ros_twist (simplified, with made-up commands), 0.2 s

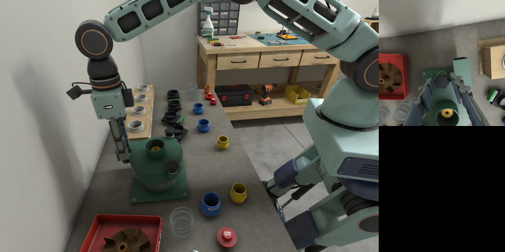R 629 181 146, 0 1 -100, 43 -90 -1, 40. Base. Camera 356 551 505, 18 -80 -57, -98 -21 -2

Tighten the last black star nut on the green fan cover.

twist: {linear: {x: -0.002, y: 0.002, z: 0.000}, angular: {x: 0.00, y: 0.00, z: 0.00}}
gripper: {position: 0.040}
cmd_vel: {linear: {x: 0.000, y: 0.000}, angular: {z: 0.00}}
